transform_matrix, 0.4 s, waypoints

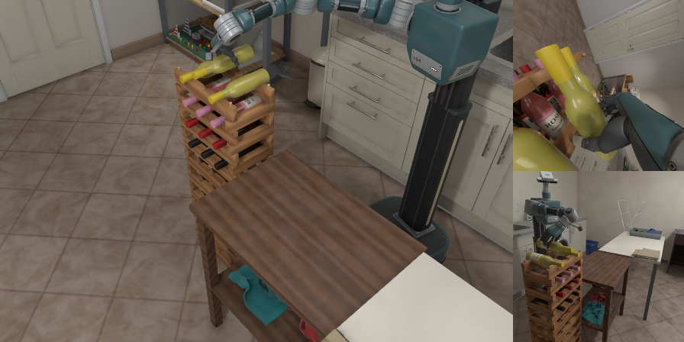R 602 -422 324, -52 -14 -85, 28 -96 -1, 52, tips 22 13 127, 26 80 127, 3 79 126, -16 70 120, -29 91 109. Base. Camera 1247 958 1146, -35 -66 -67, -88 48 -1
matrix: 0.811 0.275 -0.516 0.602 0.238 -0.961 -0.138 -0.422 -0.534 -0.011 -0.845 0.324; gripper: 0.052; thumb: 0.022 0.013 0.127; index: 0.026 0.080 0.127; middle: 0.003 0.079 0.126; ring: -0.016 0.070 0.120; little: -0.029 0.091 0.109
base: 0.000 0.000 0.000

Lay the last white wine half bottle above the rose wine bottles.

matrix: 0.799 0.245 -0.549 0.604 0.203 -0.970 -0.136 -0.428 -0.565 -0.003 -0.825 0.300; gripper: 0.037; thumb: 0.018 0.050 0.120; index: 0.025 0.067 0.125; middle: 0.004 0.068 0.124; ring: -0.014 0.059 0.116; little: -0.028 0.093 0.108
